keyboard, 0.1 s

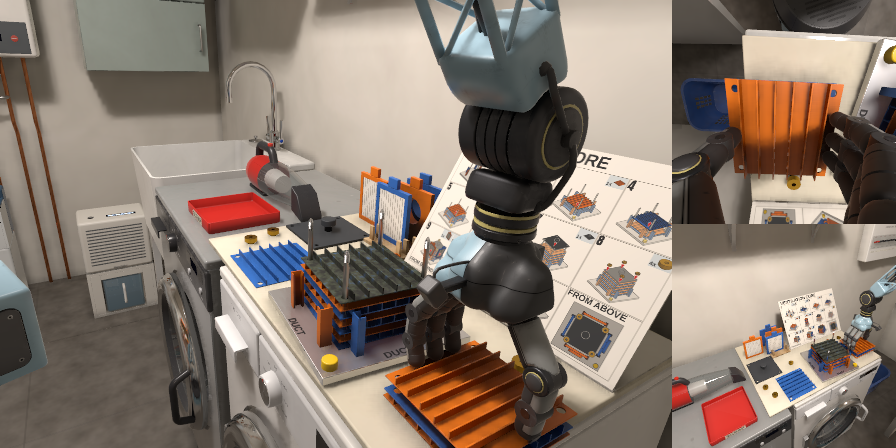R 171 335 403, 1 100 0, -50 0 87, 114, tips 0 -69 176, 30 68 178, 0 68 179, -30 68 178. Base. Camera 402, 1 36 93, 100 -3 0

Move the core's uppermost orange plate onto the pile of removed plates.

> f2 w1 x15
